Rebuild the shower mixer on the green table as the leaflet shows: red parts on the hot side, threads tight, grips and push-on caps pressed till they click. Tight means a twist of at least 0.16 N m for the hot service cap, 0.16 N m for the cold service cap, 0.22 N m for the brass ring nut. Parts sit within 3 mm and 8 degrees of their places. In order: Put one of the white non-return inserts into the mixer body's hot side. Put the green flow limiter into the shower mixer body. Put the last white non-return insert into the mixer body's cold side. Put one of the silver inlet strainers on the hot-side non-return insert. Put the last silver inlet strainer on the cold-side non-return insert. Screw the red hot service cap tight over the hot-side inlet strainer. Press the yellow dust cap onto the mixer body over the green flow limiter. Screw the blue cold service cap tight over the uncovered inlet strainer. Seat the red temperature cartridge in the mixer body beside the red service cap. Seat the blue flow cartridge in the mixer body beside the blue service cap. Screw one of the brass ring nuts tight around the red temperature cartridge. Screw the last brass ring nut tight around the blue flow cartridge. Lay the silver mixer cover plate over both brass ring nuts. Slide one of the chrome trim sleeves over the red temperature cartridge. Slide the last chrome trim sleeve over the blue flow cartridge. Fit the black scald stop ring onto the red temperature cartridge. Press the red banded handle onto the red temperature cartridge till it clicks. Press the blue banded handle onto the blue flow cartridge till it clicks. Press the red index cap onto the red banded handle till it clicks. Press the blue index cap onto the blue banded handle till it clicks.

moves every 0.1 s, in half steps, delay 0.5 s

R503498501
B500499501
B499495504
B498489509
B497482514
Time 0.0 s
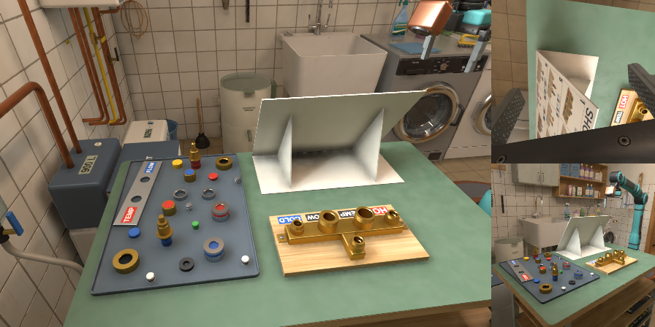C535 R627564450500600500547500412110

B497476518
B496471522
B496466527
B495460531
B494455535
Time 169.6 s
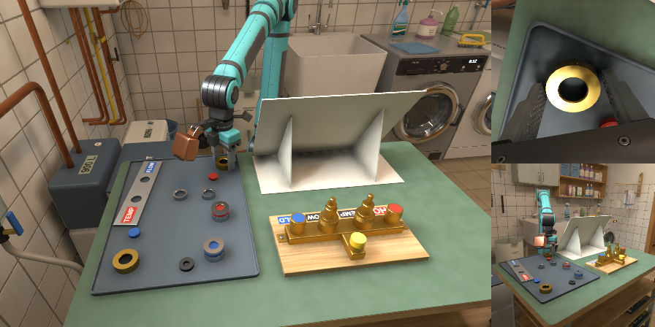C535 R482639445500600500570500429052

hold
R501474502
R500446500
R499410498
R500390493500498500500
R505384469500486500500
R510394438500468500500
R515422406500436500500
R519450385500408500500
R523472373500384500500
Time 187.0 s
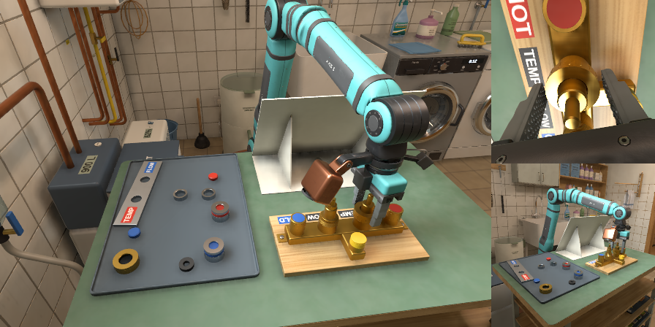C535 R567623376500600501538501407059

R499498503500368500500
R498498501499368498500
R498498501499368498500
R498496501500368500500
R498496501502368499500
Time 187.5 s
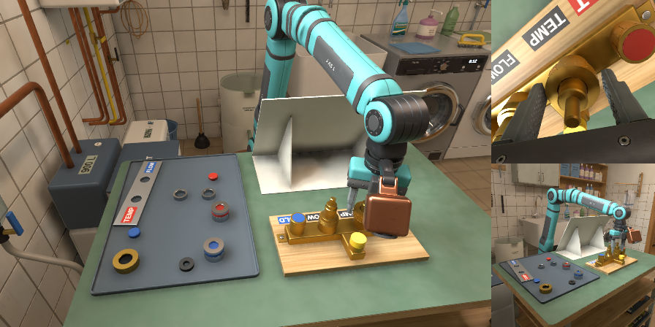C535 R567623376500600500599500484059

R499496503502368499500
R498498501502368499500
R499498503500368500500
R498498501500366500500
R499498503500366500500
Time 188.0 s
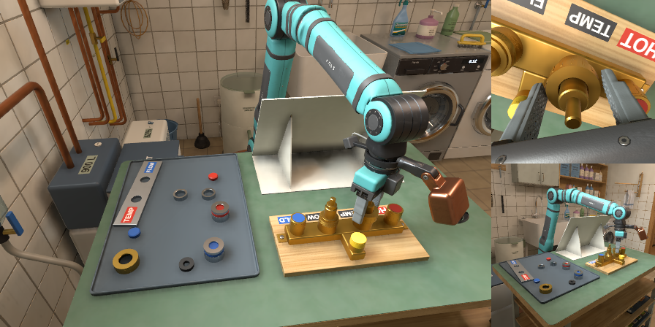C535 R567623376500600500573501568059

R498498501502368499500
R501498502502368499500
R500498500501368502500
R499498503501368502500
R498496501501388502500
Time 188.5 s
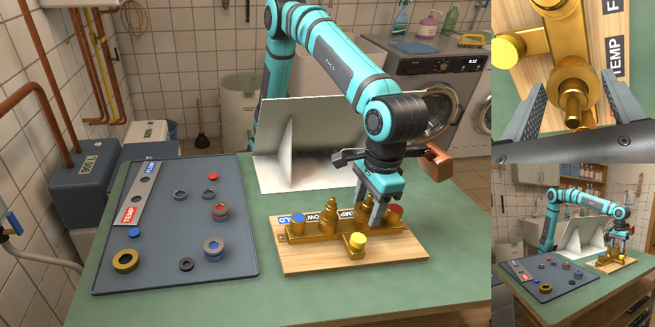C535 R567623376500600499470501595059

R498496501500432500500
R498498501500472500500
R499498503
hold
hold
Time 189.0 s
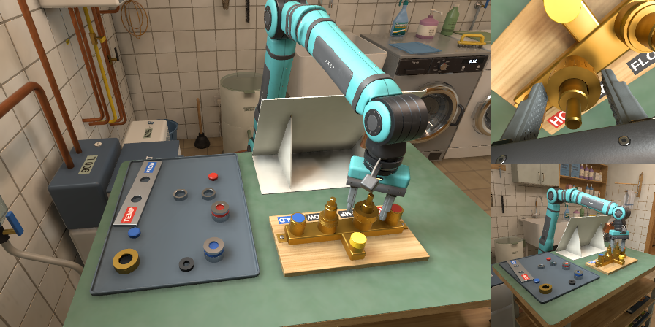C535 R567623376500600500406500534059

R499498503500500500483
R499498503500508500500
R498498501500546500500
R498498501500590500500
R500498500500622500500
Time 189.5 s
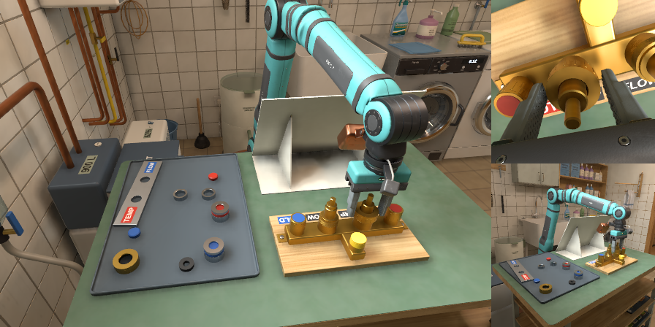C535 R567623376500600500400500494059

R501498502500632500500
R501498502500632500500
R501498502500632500500
R500498500500632500500
R500498500500632500500
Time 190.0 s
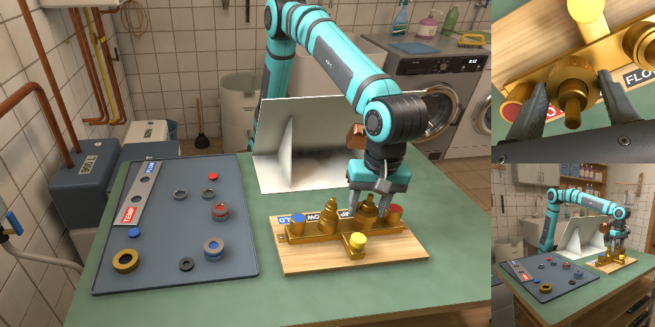C535 R567623376500600500400500508052

R500498500500632500500
R500498500500632500500
R500498500500632500500
R500498500500632500500
R500498500500632500500
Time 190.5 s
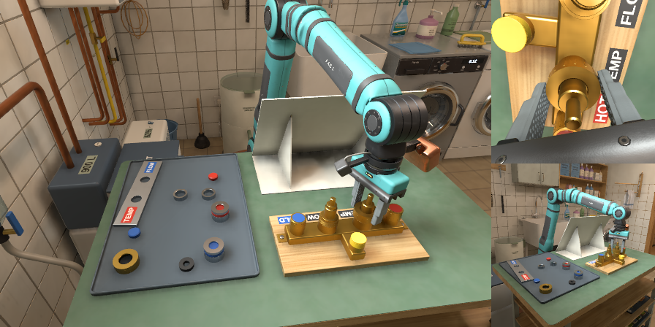C535 R567623376500600500463500593052

R500498500500632500500
R500498500498632501500
R500498500498632501500
R500498500498634501500
R500498500498634501500
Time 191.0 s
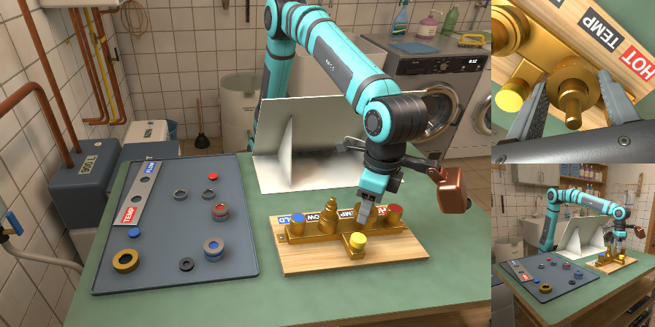C535 R567623376500600500559500581052

R500498500498632501500
R500498500498632501500
R500498500500632500500
R500498500500632500500
R500498500500632500500
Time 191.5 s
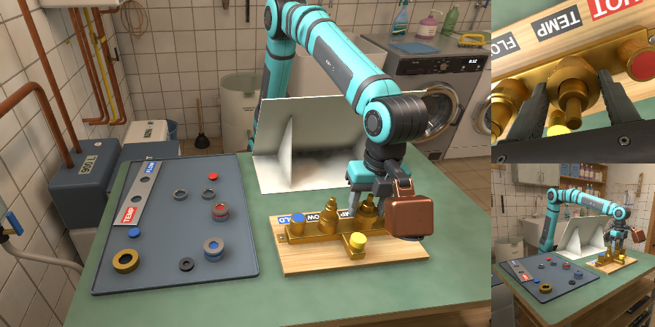C535 R567623376500600501600500502052

R498498501500632500500
R498498501500632500500
R498498501500632500500
R498498501500632500500
R498498501500632500500
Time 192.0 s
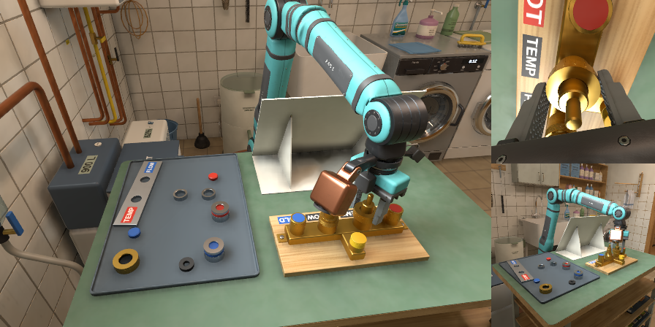C535 R567624376500600500545500411052

R500498500500612500500
R500498500500570500500
hold
hold
hold
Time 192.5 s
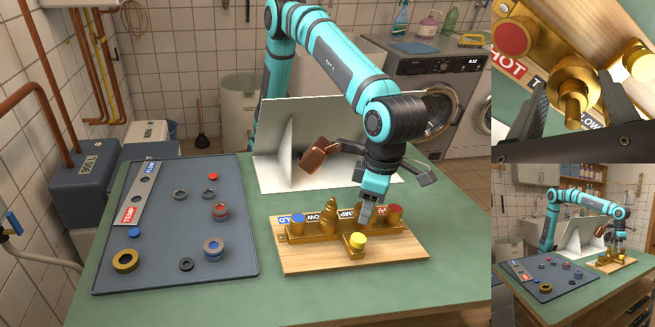C535 R567624376500600500447500415052

R498498501500500500500
hold
hold
hold
R499498503500500500510
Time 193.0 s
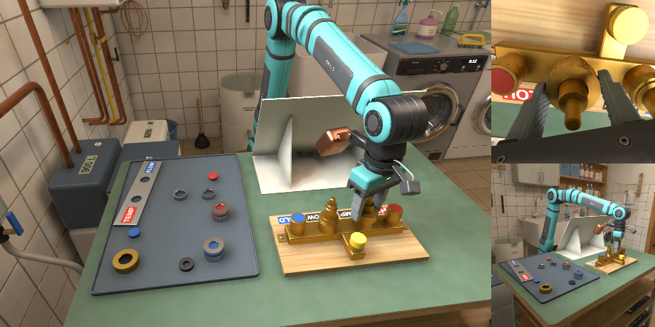C535 R567624376500600500412500452052

R499498503500500500507
R499498503500498500500
R498496501500468500500
R500496500500426500500
R500496500500390500500
R499498503500372500500
R499498503500368500500
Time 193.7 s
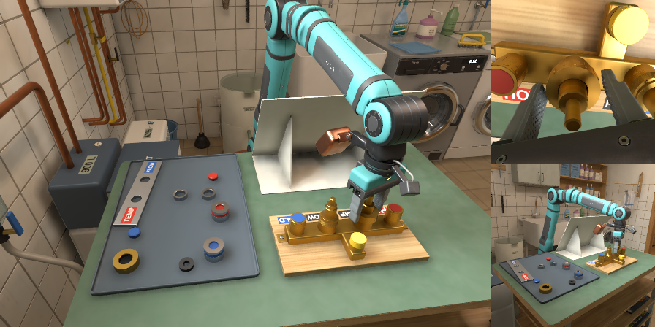C535 R567624376500600500412500452059

R499498503500366500500
R499496503499368498500
R499496503499368498500
R498496501499368498500
R498498501498368501500
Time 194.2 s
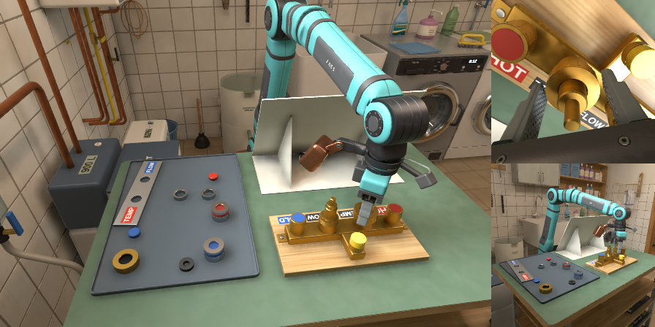C535 R567624376500600501451500413059

R498498501498368501500
R499498503498368501500
R499498503499368498500
R499498503499368498500
R498498501499368498500
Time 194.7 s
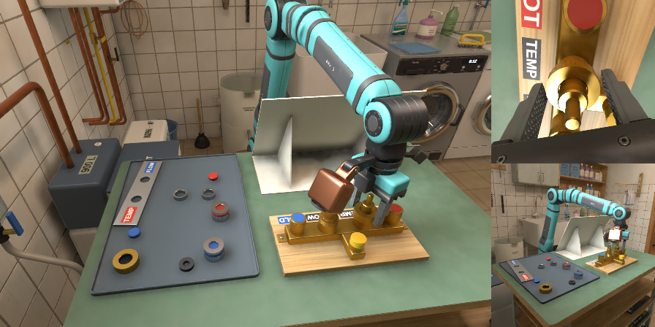C535 R567623376500600501557501418059

R498496501500368500500
R498496501500368500500
R498498501502368499500
R499498503502368499500
R499498503502368499500
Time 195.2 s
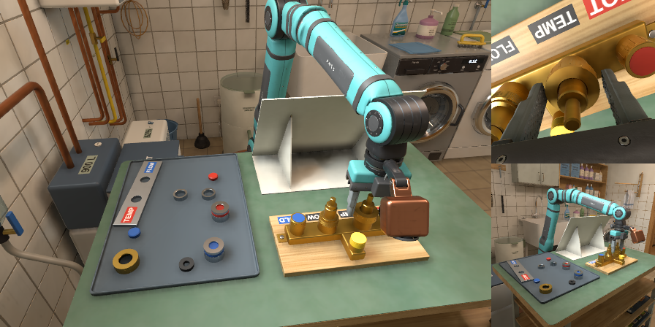C535 R567624376500600500600500506059

R499496503500368500500
R498496501500368500500
R498498501500368500500
R500498500502366499500
R500498500502366499500
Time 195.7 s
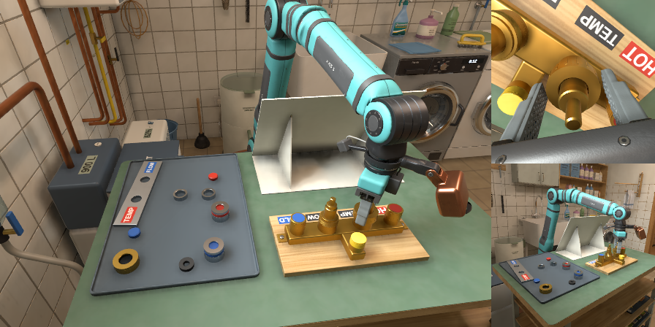C535 R567624376500600500547500588059

R498498501502368499500
R499498503500368500500
R499498503500368500500
R499496503501376502500
R498498501501414502500
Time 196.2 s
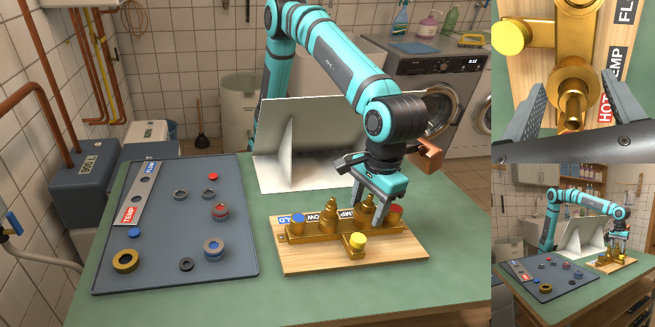C535 R567624376500600500449500586059

R498498501501456502500
R499498503500488500500
hold
hold
hold
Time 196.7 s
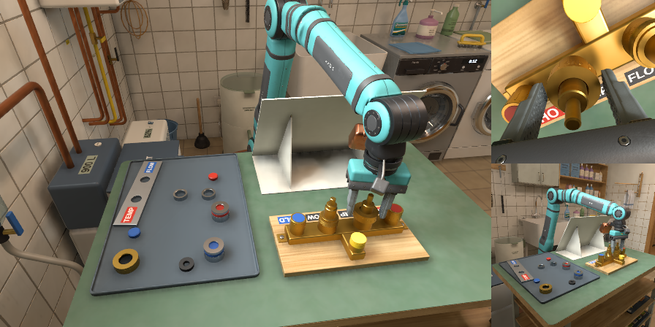C535 R567623376500600500400500505059

hold
R500498500500500500483
hold
hold
hold
R500498500500524500500
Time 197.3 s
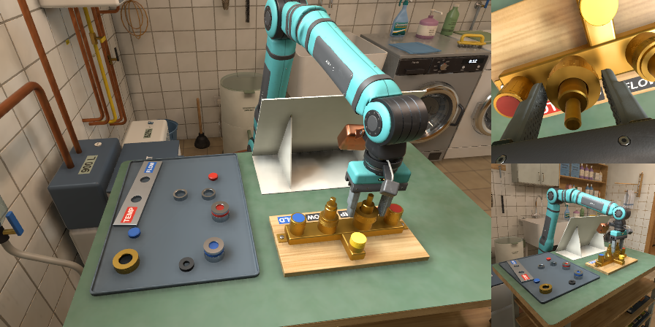C535 R567624376500600500400500494059

R500498500500568500500
R500498500498608501500
R500498500498628501500
R500498500498634501500
R500498500500634500500
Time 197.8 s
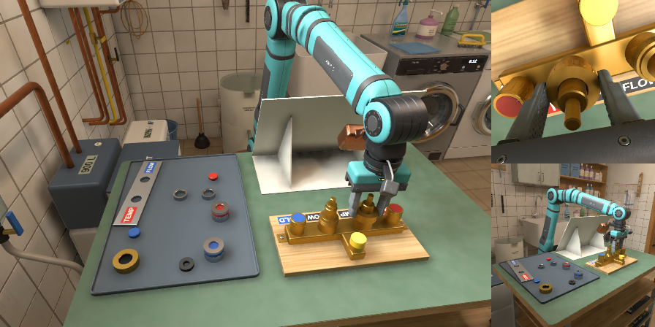C535 R567624376500600500400500494051

R500498500500634500500
R500498500500634500500
R500498500500634500500
R500498500500634500500
R500498500500634500500
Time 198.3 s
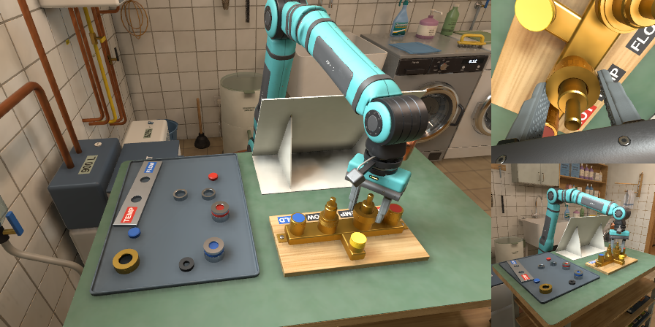C535 R567624376500600500428500570051

R500498500500634500500
R500498500500634500500
R500498500498634501500
R500498500498634501500
R500498500498634501500
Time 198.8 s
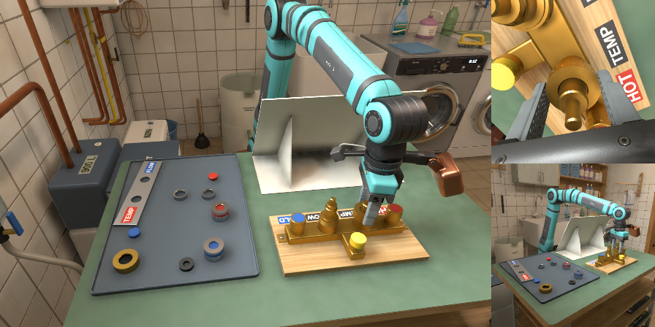C535 R567624376500600500522500598051

R500498500498634501500
R500498500498634501500
R500498500498634501500
R500498500498634501500
R500498500498632501500
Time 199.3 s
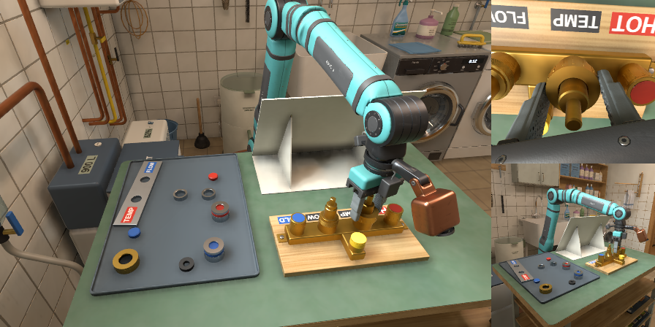C535 R567624376500600501595500532051

R500498500501632502500
R500498500501634502500
R500498500500634500500
R500498500500634500500
R500498500500634500500
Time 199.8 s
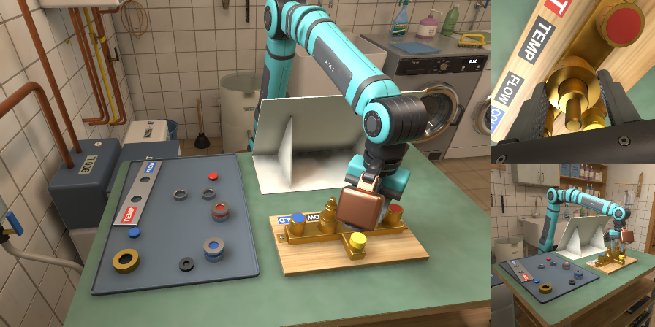C535 R567624376501600500577500436051

R500498500500634500500
R500498500500634500500
R500498500500628500500
R500498500500592500500
R500498500500548500500
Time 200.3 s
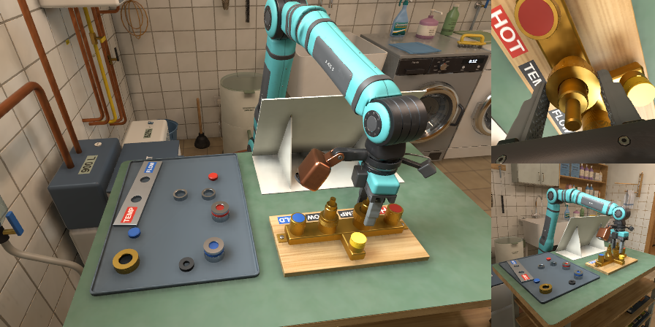C535 R567624376500600500486500401051

hold
hold
hold
R499498503
hold
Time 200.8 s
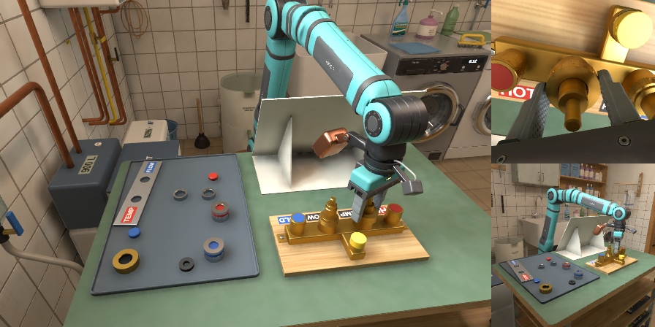C535 R567624376500600500416500446051

hold
hold
R498498501500500500510
R498498501500500500508
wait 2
R499496503500486500500
R501496502500446500500
R501496502500404500500
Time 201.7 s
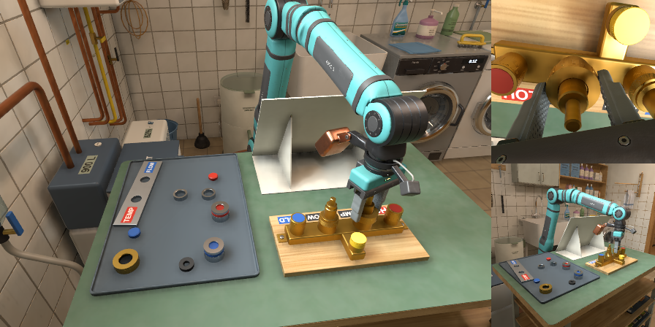C535 R567624376500600500413500451055

R500498500500376500500
R498498501500366500500
R498498501500366500500
R499498503500366500500
R499498503500366500500
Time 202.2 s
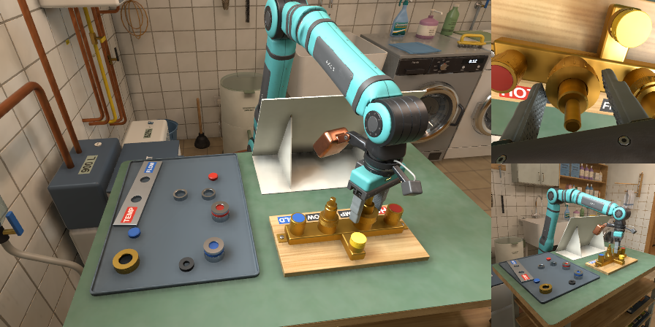C535 R567624376500600500415500447059

R499498503499366498500
R498496501499366498500
R498496501499366498500
R498496501498366501500
R499498503500380500500
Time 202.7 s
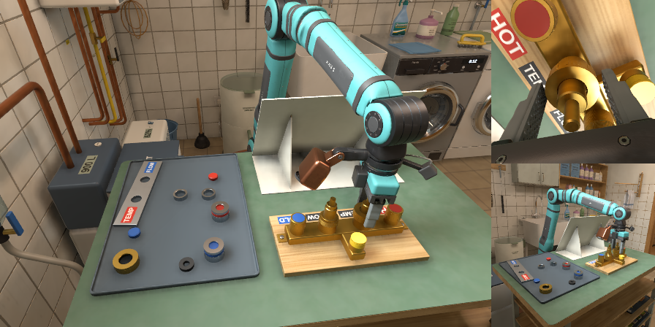C535 R567624376500600501503501400059

R499498503499420498500
hold
hold
hold
R498498501500502500483
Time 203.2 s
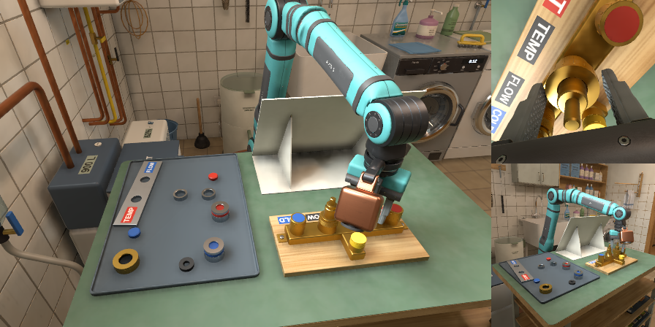C535 R567624376500600501587501451059

R498498501500508500500
R499498503500546500500
R499498503498588501500
R499498503498620501500
R501498502500630500500
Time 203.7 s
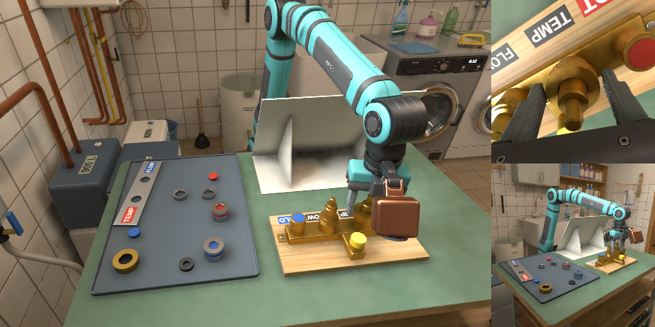C535 R567624376500600500599500485059

R501498502500634500500
R501498502500632500500
R501498502500632500500
R500498500500630500500
R500498500500620500500
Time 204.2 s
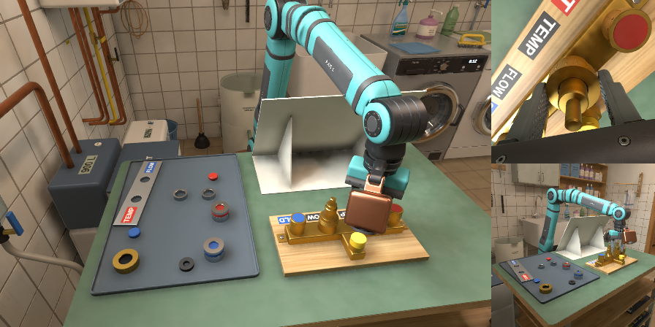C535 R567624376500600500584500445052

R500498500500606500500
R500498500500584500500
R500498500500562500500
R500498500500536500500
hold
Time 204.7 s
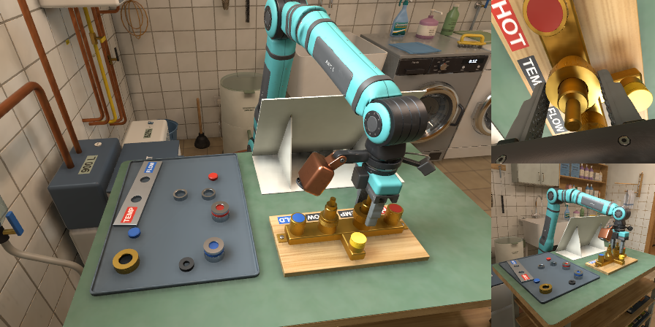C535 R567624376500600500497500400052

R498498501499506498500
hold
hold
R498498501500516500500
R498498501500528500500
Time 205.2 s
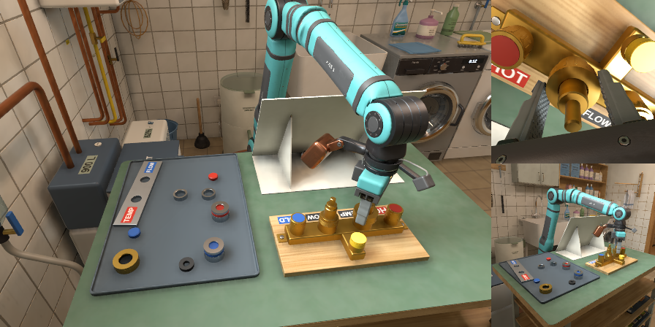C535 R567624376500600500440500420052

R498498501500526500500
hold
R498496501500506500500
hold
hold
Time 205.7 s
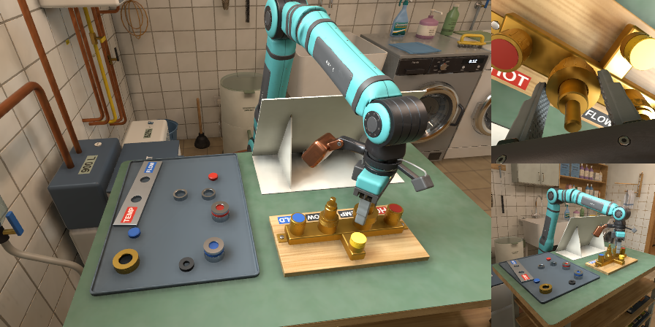C535 R567624376500600500437500422052

R498496501500502500510
hold
hold
hold
hold
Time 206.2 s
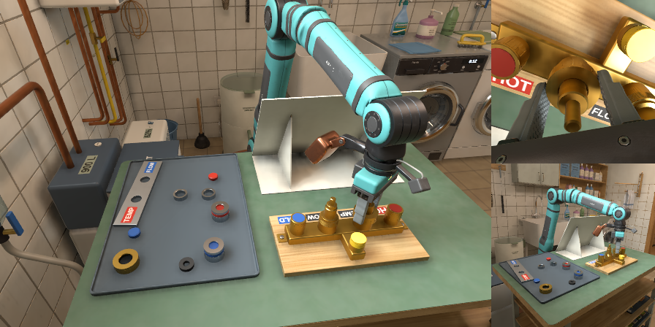C535 R567624376500600500429500429051

hold
R499474503
R498448501
R491410501
R477394497500496500505
R444404491500484500500
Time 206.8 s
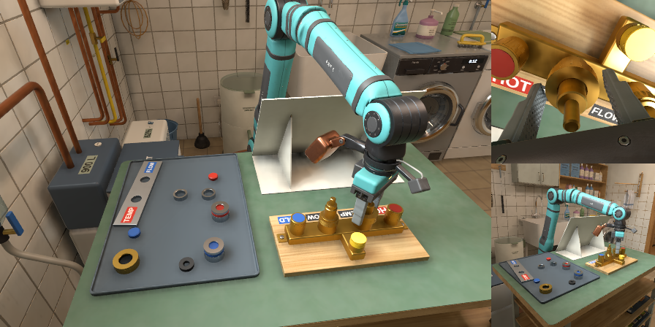C535 R567624376500600500429500430061

R409434486500468500500
R382476480500446500500
R372506482500430500500
R371524480498418501500
R371528480498412501500
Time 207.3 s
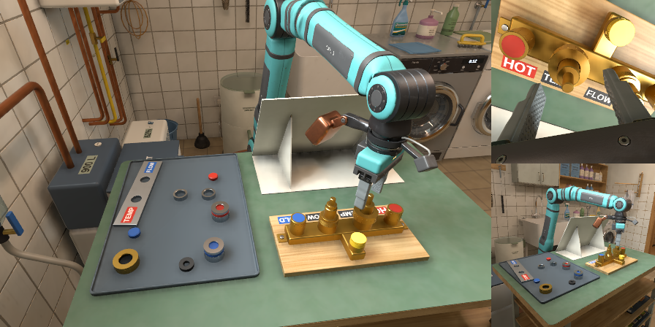C535 R565609376500600500429500429066

R371530480498410501500
R370530479498410501500
R368530480498412501500
R369530481499412503500
R371532480499412503500
